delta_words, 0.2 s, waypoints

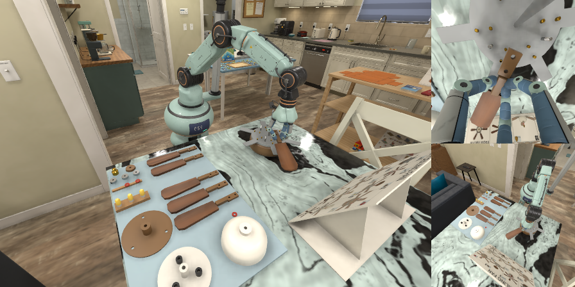R 275 451 694, 0 100 0, 99 0 -11, 8, tips 0 -19 145, 9 6 142, 0 6 144. Base. Camera 574, 0 57 82, 100 0 0

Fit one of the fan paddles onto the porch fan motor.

R down 8 tipaway 0 open 14t500528483i474485478m527479471 B500500500
